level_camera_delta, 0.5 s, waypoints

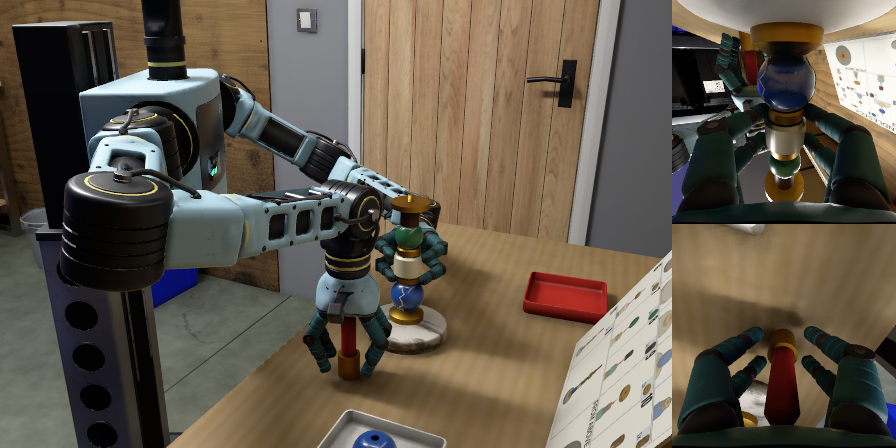R 13 466 720, 0 100 0, -98 0 20, 41, tips 19 -29 131, 19 29 131, -19 28 131, -19 -29 131. L 106 380 838, -22 0 -98, 98 0 -22, 30, tips 19 25 130, 19 -21 130, -19 -26 130, -19 27 131. Base. Camera 495, 0 35 94, 100 1 0

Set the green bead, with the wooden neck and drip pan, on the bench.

R518319521500500500526t500487500i500514500m500514500r500486500 L500500500500500500486t500493499i500515495m500523492r500477493 B500500500
